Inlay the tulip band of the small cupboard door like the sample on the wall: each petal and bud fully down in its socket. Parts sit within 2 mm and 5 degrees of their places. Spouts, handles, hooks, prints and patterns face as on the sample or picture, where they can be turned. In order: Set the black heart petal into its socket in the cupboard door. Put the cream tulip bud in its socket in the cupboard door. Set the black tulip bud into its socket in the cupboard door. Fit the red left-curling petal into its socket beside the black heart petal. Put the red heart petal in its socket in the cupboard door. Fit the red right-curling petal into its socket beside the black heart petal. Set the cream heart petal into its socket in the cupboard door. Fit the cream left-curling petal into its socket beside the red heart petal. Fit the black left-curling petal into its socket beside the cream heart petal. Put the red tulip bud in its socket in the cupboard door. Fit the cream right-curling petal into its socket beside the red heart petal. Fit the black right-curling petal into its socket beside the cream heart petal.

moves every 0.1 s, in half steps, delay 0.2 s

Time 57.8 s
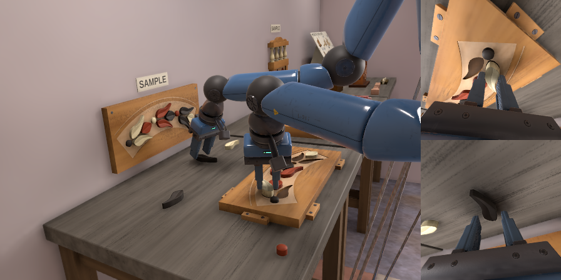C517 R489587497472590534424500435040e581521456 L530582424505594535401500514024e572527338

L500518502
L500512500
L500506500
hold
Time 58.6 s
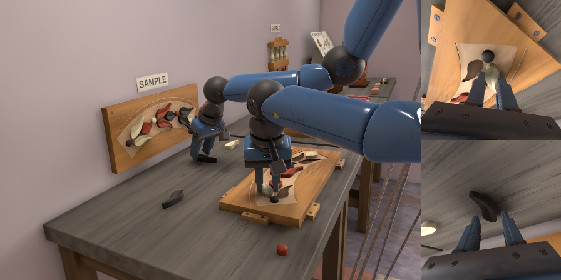C517 R489586497472590534424500435040e581521456 L530583424505593535401500513024e572527338

hold
hold
hold
hold
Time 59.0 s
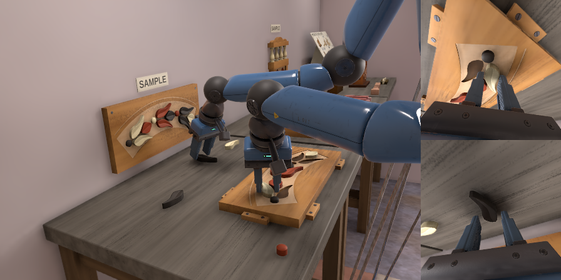C517 R489587497472590534424500435031e582521456 L530584424505594534401500513032e572527338

hold
hold
R500486500 L500480500
R502470500500498500500 L500464498500498500500
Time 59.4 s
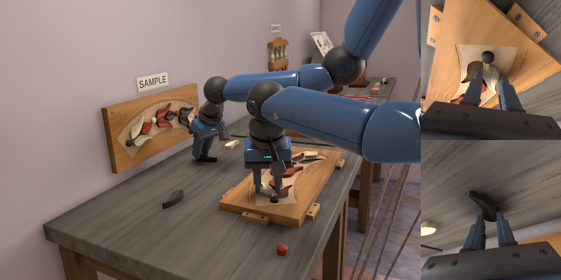C517 R489586497472590534424500435024e582521456 L530584424505594534401500514032e572527338

R515462494500488500500 L500468484500488500500
R533462488500480498500 L499480468502478498500
R546470481500470496500 L497488454502470498500
R554480478500464496500 L496492446502464498500
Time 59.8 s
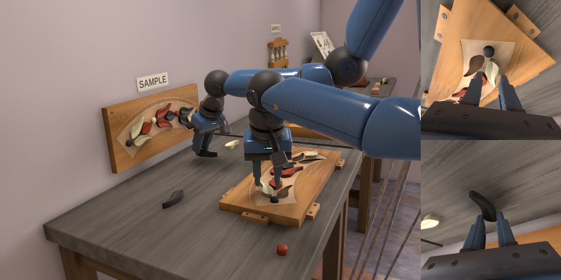C517 R491580496470590532428500431024e587523455 L529578422503594535400500507032e574526335

R558492478500462496500 L496496444502460500500
R558498478500462496500 L494498446502460500500
R558500478500462496500 L492498447502462500500
R558500478500462496500 L492500445502462500500
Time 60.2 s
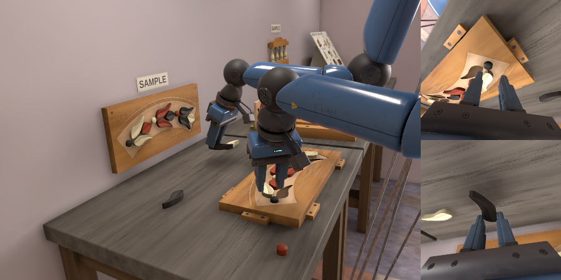C517 R503577491465591523449502414024e601527451 L529577410494593536402502480032e584522327

R560500477500462498500 L494500444502462502500
R560500477500462498500 L496500444502462502500
R558500478500462498500 L496500442502462502500
R558502478500462498500 L494500442502462504500
